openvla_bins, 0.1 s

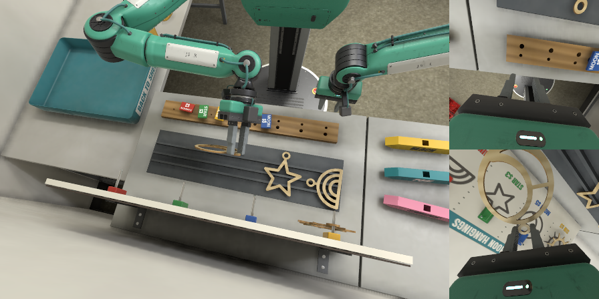R 30 1 648, -13 98 14, 77 1 63, 26. L 329 -136 788, 13 32 94, -96 -21 21, 38. Base. Camera 837, -14 -32 -94

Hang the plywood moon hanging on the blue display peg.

132 131 123 121 141 131 0 128 128 128 128 128 128 87 128 128 128
